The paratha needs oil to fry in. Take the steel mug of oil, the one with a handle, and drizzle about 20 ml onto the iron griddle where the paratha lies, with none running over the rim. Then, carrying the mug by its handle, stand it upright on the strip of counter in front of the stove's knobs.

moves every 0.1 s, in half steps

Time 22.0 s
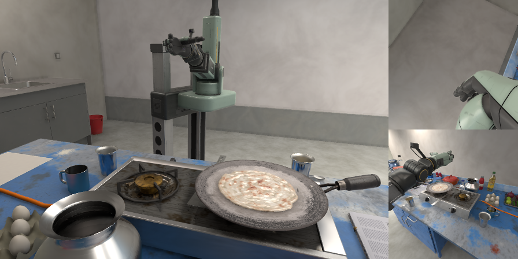C518 R492490478546483413411499454096t515488623i521606624m504606625r487607622e499509557

R503500499
R499502497502500504500t500503501i500497501m500496500r500496500
R495508497506500509500t500507501i500493501m500493500r500493500
R488518493513500517500t500510501i500490501m500490500r500490500
R485528491519502523500t500511500i500489500m500489500r500490500
R478534489524502531500t500511500i500490500m500489500r500489500
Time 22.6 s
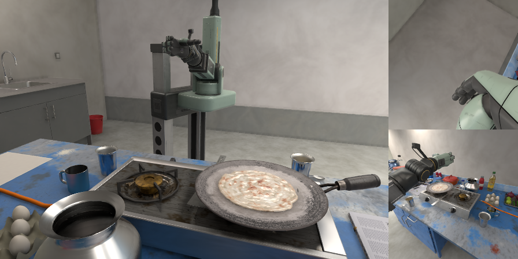C518 R490493477546491412411495454082t515498624i521595626m504596625r488596622e497509557

R475540487528502535500t500511500i500490500m500489500r500489500
R471542487530500539500t500511500i500490500m500489500r500489500
R471546487530500539500t500511500i500489500m500489500r500489500
R470546489530500539500t500505500i500494500r500493500
R468546490531498538500t500508500i500496500m500498500r500495500
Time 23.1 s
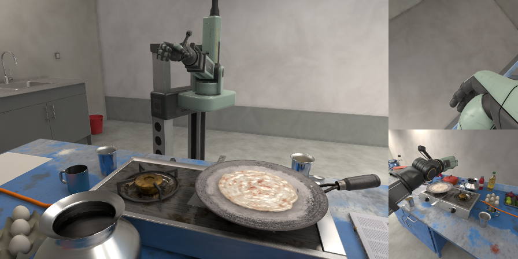C518 R484503474544522413414481452051t515513624i521579626m504580625r488580622e492508555

R467546492533498539500t500499500m500499500r500499500
R465546493533496539500t500502500i500496500m500496500r500497500
R466546494533496539500t500501500i500499500m500499500r500497500
R466548494532494536500t501515498i500492499m500496499
R465548495532494536500t500501500i500498500m500498500
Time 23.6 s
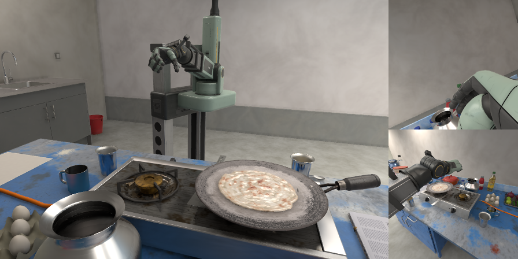C518 R477514473536552422423470444043t515518624i521576625m504577625r488576622e486506552

R464548497534492537500t500502500i500498500m500499500
R463546499535492535500t499495501i500502501m500500501
R463546499535490535500i500501500
R462546501533490534500i500501500
R461546502534488532500
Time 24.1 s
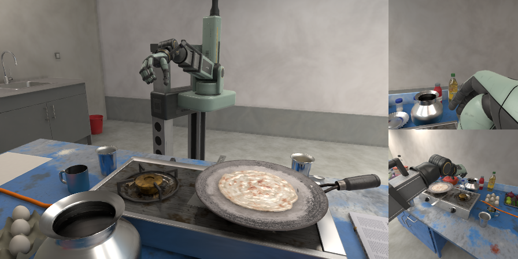C518 R468526473524576440435466432041t515519625i521575626m504576626r488576622e480505547

R460546504534488532500
R460546504537486532500
R459546506537486532500
R458546507538484530500
R458546507536484529500
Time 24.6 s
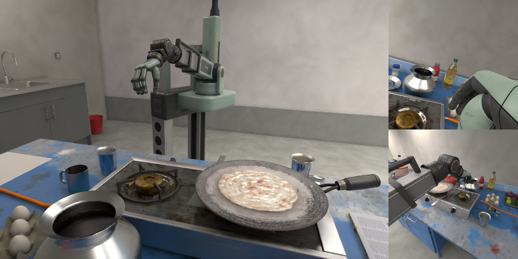C518 R458536475509593464450472418042t515518625i521575626m504576626r488576622e474504540

R457546509537482527500
R459544510537482527500
R458542512538482526500
R459540513538482523500
R459538513536482522500
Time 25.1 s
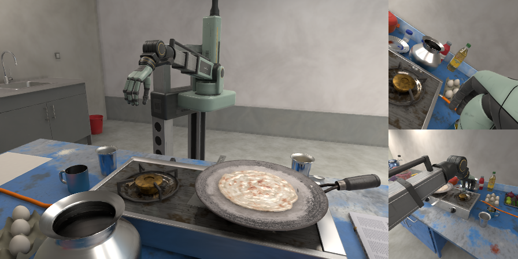C518 R448546479493599490466488407042t515518625i521575626m504576626r488576622e468505533

R465534511531484519500
R473526509524486515500
R484516507516490508500
hold
hold
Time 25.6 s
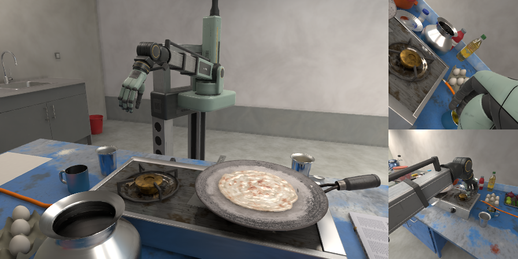C518 R442552481484599505475501403042t515518625i521575626m504576626r488576622e464506528

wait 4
R504498498
hold
hold
R503498499
hold
hold
R489504491500506500500
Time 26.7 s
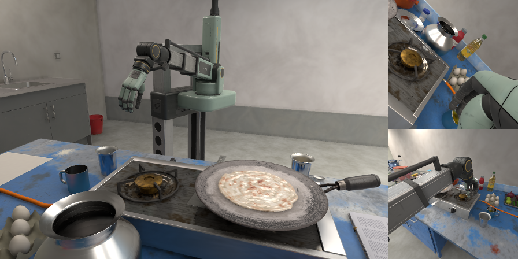C518 R442552481484599505475501403042t515518625i521575626m504576626r488576622e465506528

R472512481498512499500
R447522468495520497500
R428530456491526495500
R413538447490532494500
R403542441490536494500
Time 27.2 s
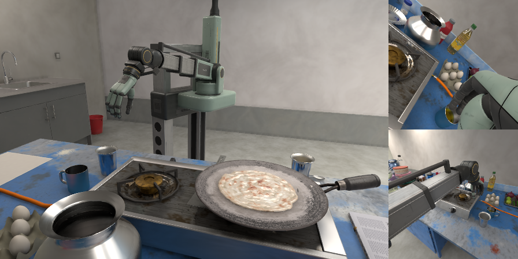C518 R431557474487599504462499408042t515518625i521575626m504576626r488576622e456510521

R399542439490538494500
R397544438490538494500
R396544439490538494500
R399544439489538495500
R404540442489536495500
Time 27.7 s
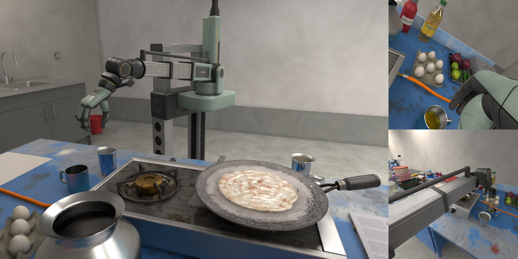C518 R412565462493600500440496420042t515518625i521575626m504576626r488576622e440519507

R411538446489534495500
R426530455491528495500
R445524467493520496500
R469512481497512498500
hold
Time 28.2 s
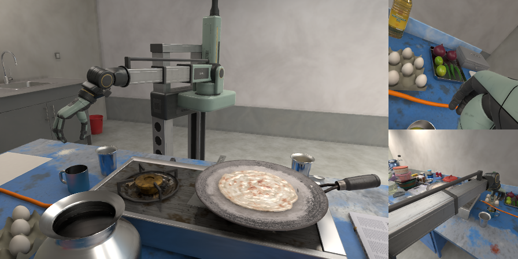C518 R395573452497600494424494435042t515518625i521575626m504576626r488576622e429525497

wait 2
R503498499
hold
Rt512483500m500510500r500513501
Rt511481501m500514502r501513501
Rt511476499m500514502r500514500
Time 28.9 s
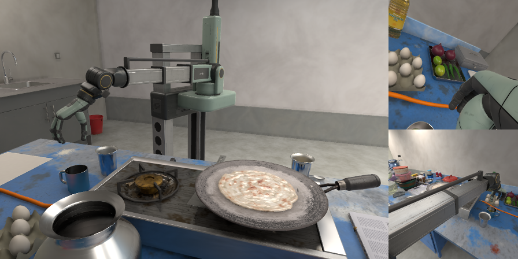C518 R394573451496600494423494436058t523506625i521575626m504584626r488585623e428525496

Rt510479496m500514500r499514499
Rt511479494m500514500r498514498
Rt511482492m500514499r499514498
Rt513487492m500514498r499514497
Rt519493492m500514497r499513496
